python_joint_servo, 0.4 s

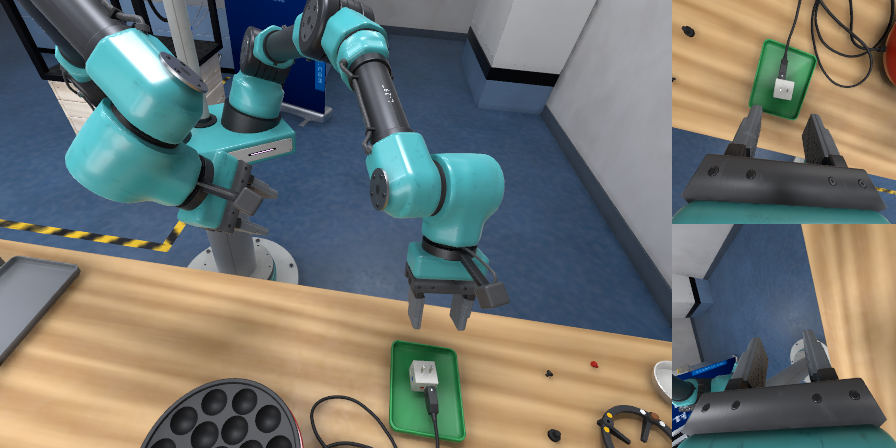R joints -12 40 84 30 55 -43, 661 -57 224, 0 71 -71, 60 -57 -56, 45. L joints -11 65 47 -14 50 164, 890 113 137, 35 -21 -91, -51 -86 0, 52. Camera 1034 -163 565, -60 39 -69, 50 86 5
right.servo_j([-0.203, 0.694, 1.466, 0.527, 0.955, -0.745])
right.gripper.move(0.045)
left.servo_j([-0.194, 1.135, 0.824, -0.247, 0.864, 2.864])
left.gripper.move(0.052)

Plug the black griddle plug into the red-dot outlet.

left.servo_j([-0.194, 1.132, 0.822, -0.245, 0.869, 2.863])
